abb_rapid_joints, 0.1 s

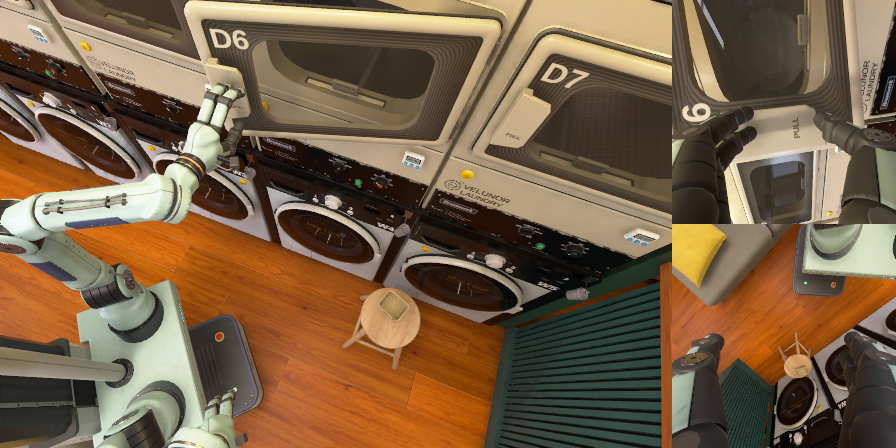R joints -3 -12 8 91 -66 131 -131, 348 -330 1307, 0 0 -100, 0 100 0, 152, tips 0 -92 177, 15 90 178, -15 90 178. L joints -96 17 -75 83 -103 82 52, 594 311 1548, 68 72 -14, -11 -9 -99, 78, tips 0 51 177, 15 -49 178, -15 -49 178. Torso joints 478. Camera 549 -318 2194, 20 38 -90, 92 -40 4
T_ROB_R: MoveAbsJ [-3.1,-11.7,8.3,90.7,-66.3,131.3,-130.7], vmax, fine, tool0;
T_ROB_R: g_MoveTo 152.3;
T_ROB_R: Set_thumb [0.0,-91.8,176.7];
T_ROB_R: Set_index [15.2,90.1,178.2];
T_ROB_R: Set_middle [-15.2,90.1,178.2];
T_ROB_L: MoveAbsJ [-95.9,17.4,-74.7,82.7,-102.8,81.9,51.9], vmax, fine, tool0;
T_ROB_L: g_MoveTo 77.9;
T_ROB_L: Set_thumb [0.0,51.1,176.9];
T_ROB_L: Set_index [15.2,-49.1,178.2];
T_ROB_L: Set_middle [-15.2,-49.5,178.1];
Set_torso [477.8];

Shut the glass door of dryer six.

T_ROB_R: MoveAbsJ [-3.1,-11.7,8.3,90.8,-66.4,131.3,-130.7], vmax, fine, tool0;
T_ROB_L: MoveAbsJ [-93.2,13.8,-75.6,84.2,-106.6,76.0,56.0], vmax, fine, tool0;
T_ROB_L: g_MoveTo 78.3;
T_ROB_L: Set_thumb [0.0,50.9,176.9];
T_ROB_L: Set_index [15.2,-49.4,178.2];
T_ROB_L: Set_middle [-15.2,-49.4,178.2];
